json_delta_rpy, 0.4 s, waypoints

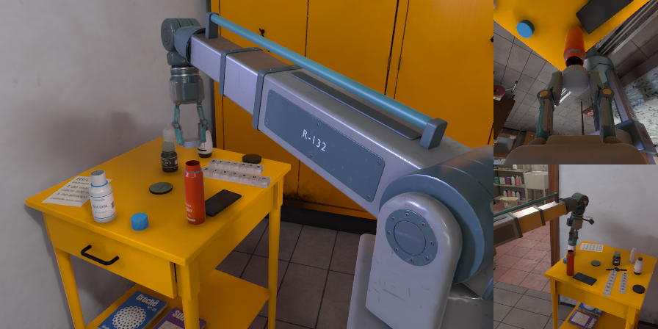R 554 -366 222, -10 12 -99, -78 -63 0, 39. Base. Camera 147 419 548, 30 -86 -41, -95 -32 0

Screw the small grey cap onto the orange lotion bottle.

{"arm": {"position": {"x": 1.7, "y": 1.4, "z": -10.3}, "rotation": {"roll": 0.0, "pitch": 0.0, "yaw": -0.1}, "grip": 0.31}, "base": {"forward": 0.0, "left": 0.2, "turn_left": 0.0}}
